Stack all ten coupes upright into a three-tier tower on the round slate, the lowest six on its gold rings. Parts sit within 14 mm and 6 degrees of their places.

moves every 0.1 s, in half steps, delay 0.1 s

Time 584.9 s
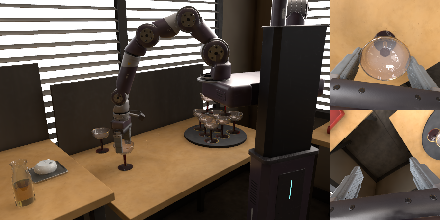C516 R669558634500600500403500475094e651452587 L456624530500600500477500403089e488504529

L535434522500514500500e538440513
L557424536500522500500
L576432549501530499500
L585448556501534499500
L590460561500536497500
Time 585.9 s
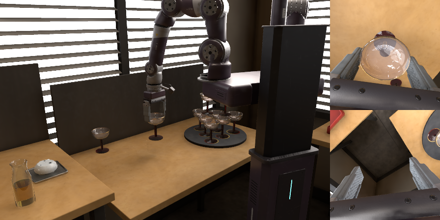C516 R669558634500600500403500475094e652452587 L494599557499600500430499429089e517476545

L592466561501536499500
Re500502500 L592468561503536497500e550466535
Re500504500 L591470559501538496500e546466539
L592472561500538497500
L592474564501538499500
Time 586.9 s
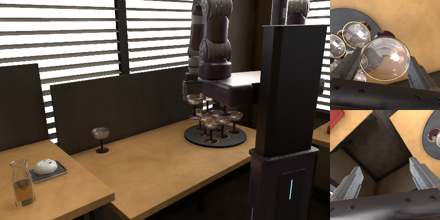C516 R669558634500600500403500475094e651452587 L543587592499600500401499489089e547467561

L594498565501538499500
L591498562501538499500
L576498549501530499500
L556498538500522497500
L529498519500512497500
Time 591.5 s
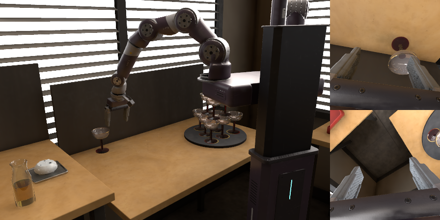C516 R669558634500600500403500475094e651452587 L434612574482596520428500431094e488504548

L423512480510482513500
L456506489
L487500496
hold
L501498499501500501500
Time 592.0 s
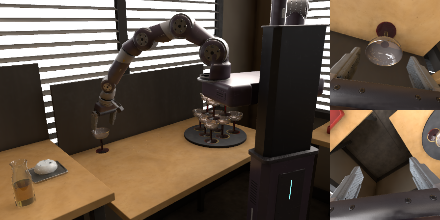C516 R669558634500600500403500475094e651452587 L424614572475594522433500425094e484509546

hold
hold
L501524499
L501548499501498501500
L493550507
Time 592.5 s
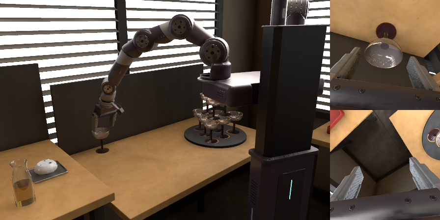C516 R669558634500600500403500475094e651452587 L424620572474594523434500425094e484514546

L481534518
L477516522
L478506521
L489498511
L497496503
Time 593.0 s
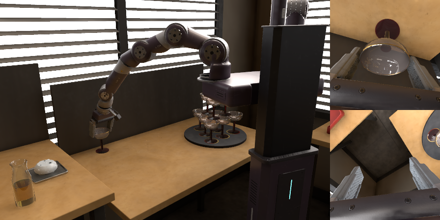C516 R669558634500600500403500475094e651452587 L418625576474594523434500425094e481523548

hold
L501498499500500500481
L501498499
hold
hold
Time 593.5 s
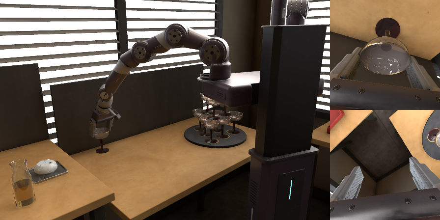C516 R669558634500600500403500475094e651452587 L418625576474594523434500425089e481523548

L501492499
L506468500500498500500
L516438502500496500500
L542420509500488500500
L566414517500482500500
L586422523500476500500
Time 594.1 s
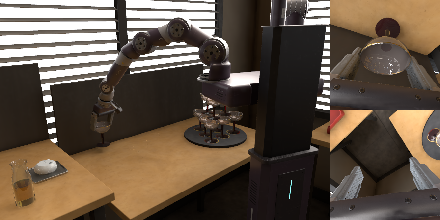C516 R669558634500600500403500475094e651452587 L424613578472594521439500421089e487505550

L597436526499474499500
L603450528
L604454530501500499500
L608458529501510499500
L608458529499518499500
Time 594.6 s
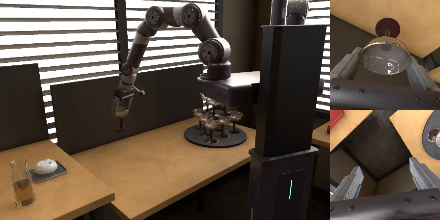C516 R669558634500600500403500475094e651452587 L449598585470594518448500414089e502484556

L610456530499522499500
L611458531500524497500
L610460533500526497500
L611458531499528499500
L611458531500528500500
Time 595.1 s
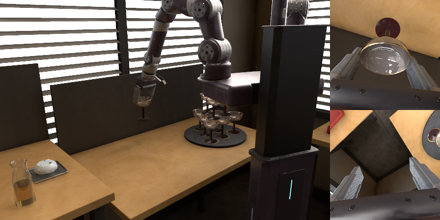C516 R669558634500600500403500475094e651452587 L477587594474594523432499427089e519471557

L613456533500530500500
L613458533500530497500
L614458531500532497500
L614460531501536499500
L614458531500536500500
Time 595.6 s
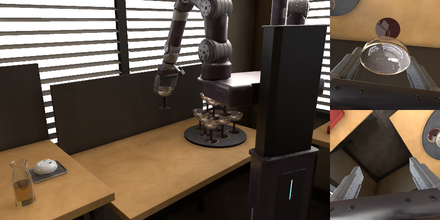C516 R669558634500600500403500475094e651452587 L505575602482594529414499449089e536461553

L616458530499536499500
L614458531500536497500
Re500502500 L613458530500538497500e537472498
L610458530501538499500
L610460530501536499500
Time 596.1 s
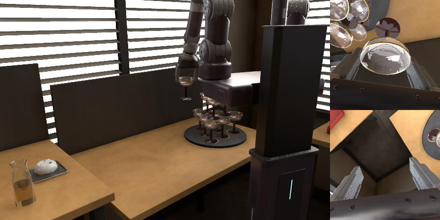C516 R670558634500600500403500475094e651452587 L534564611492594533402499480089e548454550

L613464530500534497500
L614472529500534497500
L611482529501534499500
L596496524501530499500
L576508518500522497500
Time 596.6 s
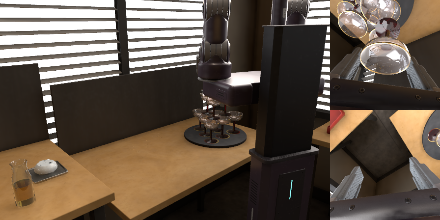C516 R670558634500600500403500475094e651452587 L563558620502594534401499510089e556454552

L544508511500512497500
L516502502
hold
L499498496
L500500497
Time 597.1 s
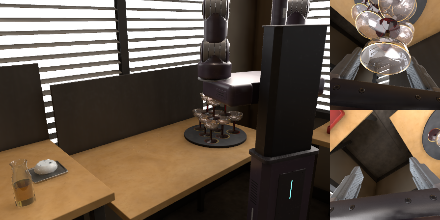C516 R670558634500600500403500475094e651452587 L571559622506594534402500518089e558455554

L499516496
L496532493
L494532494
L496522496500500500510
L499510496
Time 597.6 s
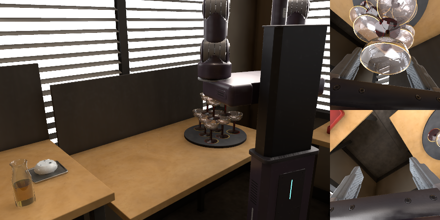C516 R670558634500600500403500475094e651452587 L570565622506594534402500518089e558458558

hold
hold
hold
hold
L499470499
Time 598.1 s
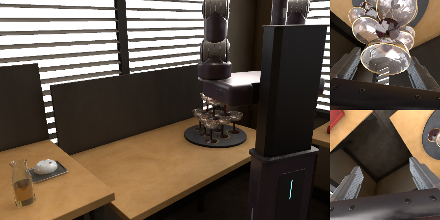C516 R670558634500600500403500475094e651452587 L570566621506594534402500518094e558458558

L497442497
L490438493500498500500
L480448486497494500500
L451462472494484500500
L423476458492474500500
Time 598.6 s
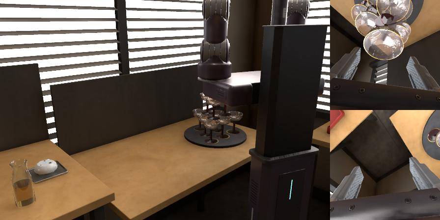C516 R670558634500600500403500475094e651452587 L565553618504594533401500512094e555452548

Re500502500 L409492449490470501500e478482471
Re499504499 L406506446489470503500e479484481
Re499504499 L403512446490468501500e479488490
L405512448489468500500
L406508446489468500500
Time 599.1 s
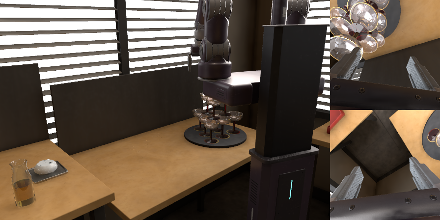C516 R669558634500600500403500475094e651453586 L541554605497597524401501484094e549448542

L407506448489468500500
L424500456492474500500
L443496467493480501500
L469498480
L490500493499496501500
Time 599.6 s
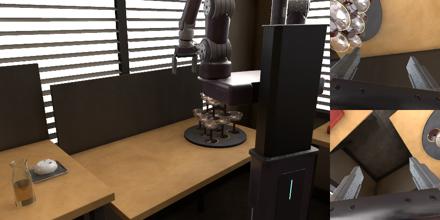C516 R669558634500600500403500475094e651453586 L524554595494598517406501465094e546448540

hold
hold
hold
hold
hold
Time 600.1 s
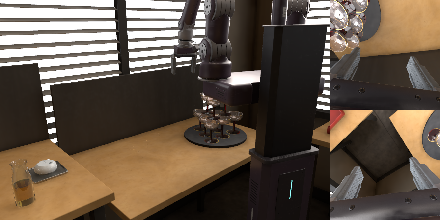C516 R669558634500600500403500475094e651453586 L524554595494598516407500464094e546448540

hold
hold
hold
hold
hold
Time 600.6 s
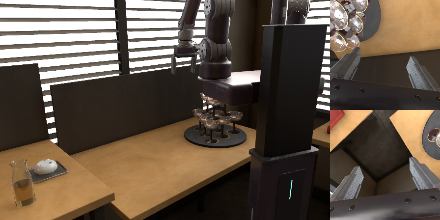C516 R669558634500600500403500475094e651453586 L524554595494598516407500464094e545448540

done
